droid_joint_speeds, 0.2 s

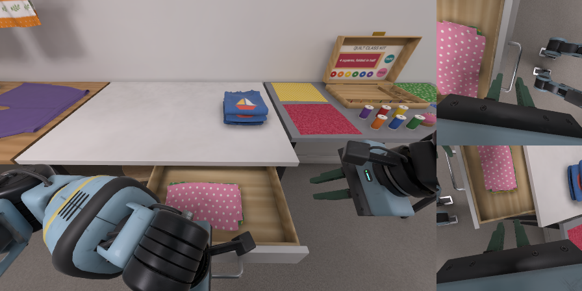R joints 141 71 -96 140 86 -65 -22, 432 -212 900, 38 33 -86, 91 -1 41, 22. L joints 106 20 -84 137 66 -98 21, 324 24 785, 16 -14 -98, -99 1 -17, 28. Torso joints 292. Base. Head 0 42. Camera 232 0 1200, 74 0 -67, 0 -100 0

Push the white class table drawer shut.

[0.00, 0.12, 0.03, 0.01, 0.04, 0.00, -0.12, 0.80, -0.05, -0.11, -0.09, -0.06, -0.11, -0.02, 0.05, 0.74, 0.000, 0.000, 0.000, 0.00, 0.00, 0.00]
